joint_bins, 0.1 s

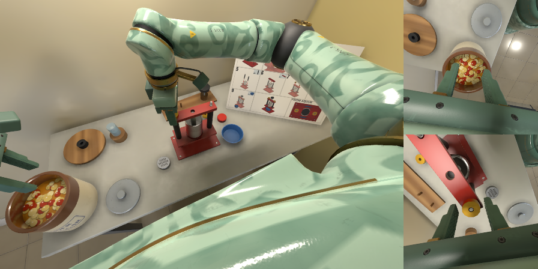R joints 82 26 -77 111 -144 126 151, 410 -76 217, -1 -1 -100, -92 39 0, 46. L joints 69 61 -55 131 138 -136 24, 362 262 252, 0 0 -100, -100 6 0, 41. Torso joints 345. Base. Head -26 60. Camera 124 -28 584, 45 -22 -87, -43 -90 0

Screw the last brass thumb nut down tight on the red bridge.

129 127 128 128 129 129 128 107 128 128 128 128 128 128 128 95 128 128 128 128 128 128
